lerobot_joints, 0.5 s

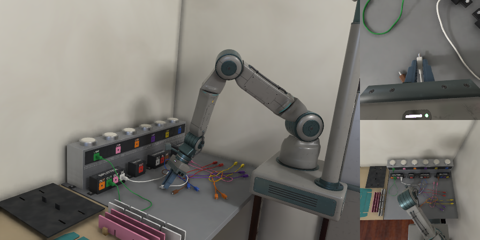R joints -38 52 -17 118 124 32 -146, 514 259 24, 29 42 -86, 82 -57 0, 12. Torso joints 586. Camera -155 1229 573, 53 -82 -22, -83 -55 8
{"j1.pos": -37.9, "j2.pos": 51.7, "j3.pos": -17.3, "j4.pos": 118.5, "j5.pos": 124.0, "j6.pos": 31.5, "j7.pos": -146.0, "grip.pos": 11, "t1.pos": 585.7}

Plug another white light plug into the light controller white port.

{"j1.pos": -36.2, "j2.pos": 41.8, "j3.pos": -19.2, "j4.pos": 122.5, "j5.pos": 130.7, "j6.pos": 21.4, "j7.pos": -134.9, "grip.pos": 0, "t1.pos": 585.9}
